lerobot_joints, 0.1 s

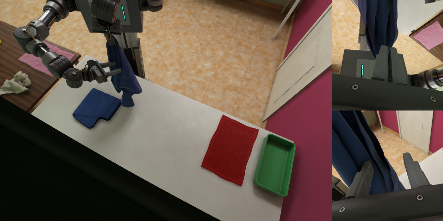R joints 96 16 -100 73 -15 66 -106, 524 66 531, -55 79 -27, 82 57 0, 50. L joints 147 4 -139 77 -24 90 16, 476 64 682, -38 -22 -90, 8 -98 21, 3. Torso joints 914. Base. Camera 1158 307 1272, -45 2 -89, 2 100 1
{"right_j1.pos": 96.4, "right_j2.pos": 15.8, "right_j3.pos": -99.7, "right_j4.pos": 73.2, "right_j5.pos": -15.2, "right_j6.pos": 66.5, "right_j7.pos": -106.3, "right_grip.pos": 45, "left_j1.pos": 147.3, "left_j2.pos": 4.4, "left_j3.pos": -138.8, "left_j4.pos": 77.1, "left_j5.pos": -23.8, "left_j6.pos": 90.0, "left_j7.pos": 15.6, "left_grip.pos": 3, "t1.pos": 913.5, "forward.pos": 0.0, "left.pos": 0.0, "turn_left.pos": 0.0}

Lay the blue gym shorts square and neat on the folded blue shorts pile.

{"right_j1.pos": 96.5, "right_j2.pos": 16.3, "right_j3.pos": -99.6, "right_j4.pos": 75.1, "right_j5.pos": -15.3, "right_j6.pos": 64.5, "right_j7.pos": -106.2, "right_grip.pos": 45, "left_j1.pos": 147.4, "left_j2.pos": 4.3, "left_j3.pos": -138.8, "left_j4.pos": 77.0, "left_j5.pos": -23.8, "left_j6.pos": 90.1, "left_j7.pos": 15.6, "left_grip.pos": 2, "t1.pos": 913.6, "forward.pos": 0.0, "left.pos": 0.0, "turn_left.pos": 0.0}
